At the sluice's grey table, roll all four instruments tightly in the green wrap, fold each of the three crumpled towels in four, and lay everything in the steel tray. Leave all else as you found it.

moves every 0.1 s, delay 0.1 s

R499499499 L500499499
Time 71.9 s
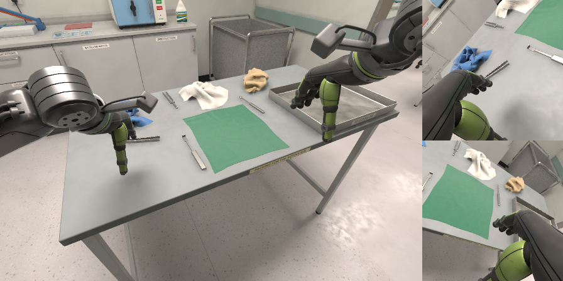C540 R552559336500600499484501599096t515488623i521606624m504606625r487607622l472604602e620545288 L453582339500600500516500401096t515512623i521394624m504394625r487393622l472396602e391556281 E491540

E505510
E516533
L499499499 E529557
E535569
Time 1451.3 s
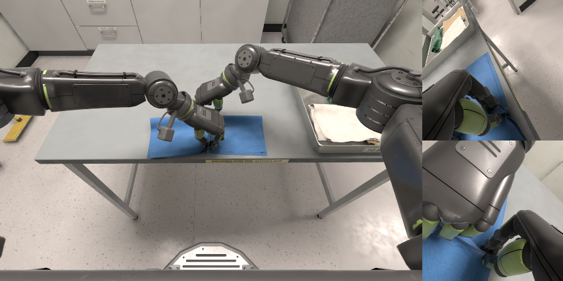C555 R500624357499600500400499499000t515535625i525549625m508551626r490540563l479539557e580562312 L501623332501600500400501499000t513464625i519449626m506450626r490460563l479461556e411554307 E500555

Rr500500497l500500498 Lr500500497l500500498
Rr500500497l500500498 Lr500500497l500500498
Rl500500498 Li495514494l500500498
Rr500501497l500501498 Lr500499498l500499498
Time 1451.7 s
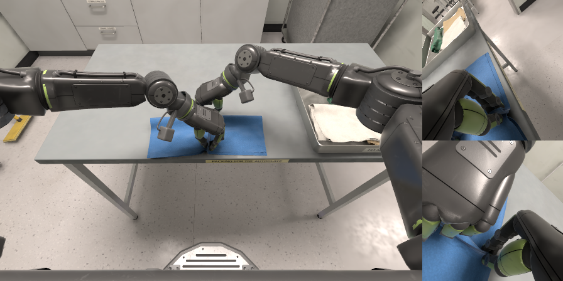C555 R500624357499600500400499499000t515535625i524549625m507551626r490540560l479540555e580562312 L501623333501600500400501499000t514464625i526451625m506450626r490460559l479460554e411554307 E500555

Rl500501498 Lr500499498
Rl500501498 Li501516493l500499499
Rr499501499 Lr500499499l500499499
Rl500501499
Rr499501499 Lr499499499
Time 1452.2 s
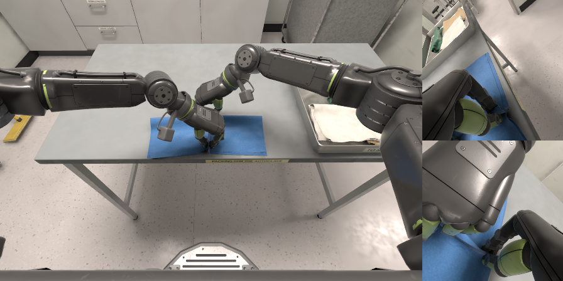C555 R500624357499600500400499499000t515535625i524549625m507551626r490542556l478542551e580562312 L501623333501600500400501499000t513464625i517449626m506450626r490458556l478458551e411554307 E500555

Rr500501499 Lr499499499
Rr500502499 Lr499498499
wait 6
R500494499 L500495498
R500488499 L500489498
R501484499 L500485499
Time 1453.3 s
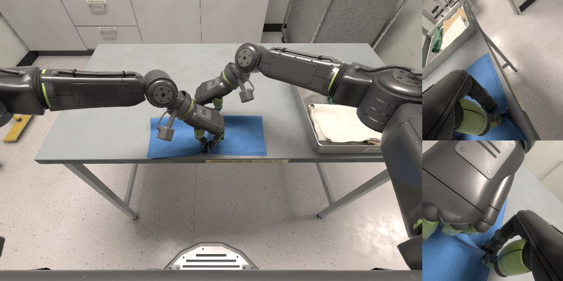C555 R500623357499600500400499499000t515535625i523549625m507551627r490543556l478542551e580561312 L501622332500600500400500499000t513464625i517449625m506450626r490457556l478458551e411554307 E500555

R501484499e501490501 L500485498
R500485499 L500485498
R500484499 L500484499e499491500
R500484499e499495501 L500485499e500490500
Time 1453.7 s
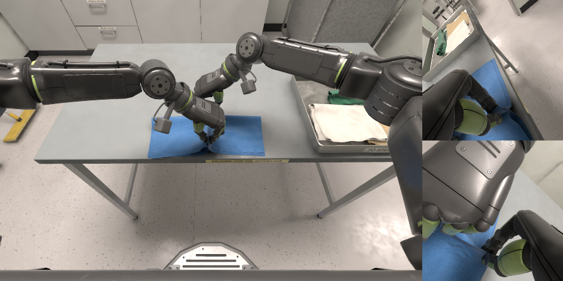C555 R500616357500600500400500499000t515535625i523549625m507551627r490543556l478542551e581557312 L501616332501600500400501499000t513464625i517449625m506450626r490457556l478458551e410551306 E500555

R500485500e500495500 L500486499
R500492499e500496500 L500492498
L501496498
hold
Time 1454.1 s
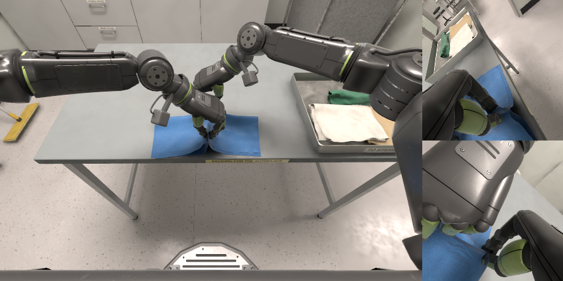C555 R500611357499600500400499499000t515535625i523549625m507551627r490543556l478542551e582554312 L501611332500600500400500499000t513464625i517449625m506450626r490457556l478458551e409547306 E500555

hold
hold
R501496499 L500497499
R501492499 L500492499
R500486500 L500486500
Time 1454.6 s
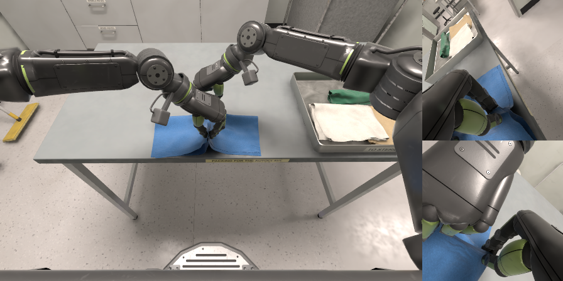C555 R500611357500600500400500499000t515535625i523549625m507551627r490543556l478542551e582553312 L501610332500600500400500499000t513464625i517449625m506450626r490457556l478458551e409547306 E500555

R500481500 L500482500e501489500
R500477500 L500477500
R501474500 L501474500
R501473501 L501473501
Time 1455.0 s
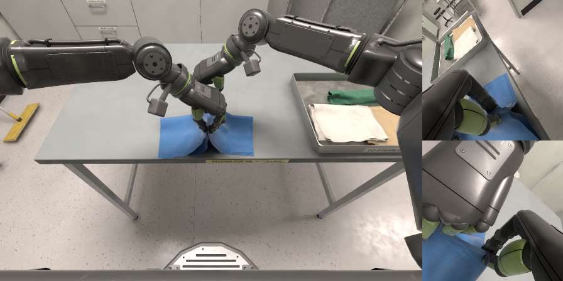C555 R500604358499600500400499499000t515535625i523549625m507551627r490543556l478542551e582550312 L501604333501600500400501499000t513464625i517449626m506450626r490457556l478458551e409544306 E500555

R502471502 L502472502
R503471503 L503472503
R504470504 L505471504
R506470506e496485500 L506470506e509486502
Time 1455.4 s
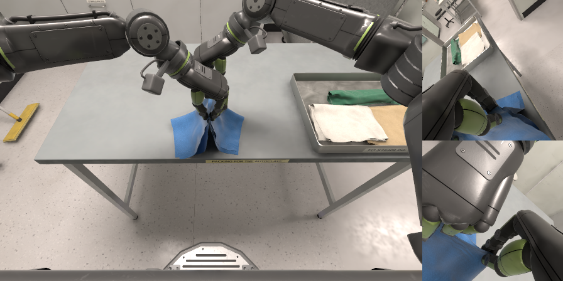C555 R501592359500600500400500499000t515535625i523549625m507551627r490543556l478542551e582545312 L502592334501600500400501499000t513464625i517449626m506450626r490457556l478458551e410539305 E500555

R507470507e495485500 L507470507e512486503
R508470507e494487500 L507471508500501500500e512488503
R507470507e493489500 L508471508
R506472507e492489500 L507473507
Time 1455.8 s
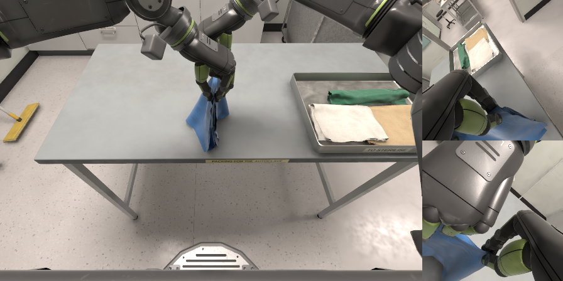C555 R504579362500600500400500499000t515535625i523549625m507551627r490543556l478542551e580539312 L505579337501600500400501499000t513464625i517449626m506450626r490457556l478458551e414533306 E500555

R505477505500500500500e492489500 L505478505
R504484503 L503484503
R503489502 L502489502
hold
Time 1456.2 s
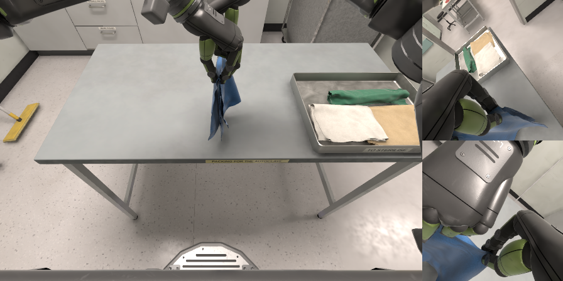C555 R506570365499600500400499499000t515535625i523549625m507551627r490543556l478542551e578534312 L507570340501600500400501500000t513464625i517449626m506450626r490457556l478458551e418529307 E500555

hold
hold
hold
hold
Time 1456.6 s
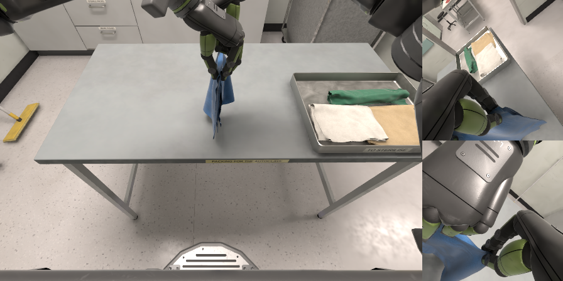C555 R507569366500600500400500499000t515535625i523549625m507551627r490543556l478542551e577534312 L507569341501600500400501500000t513464625i517449626m506450626r490457556l478458551e418529307 E500555

hold
hold
hold
hold
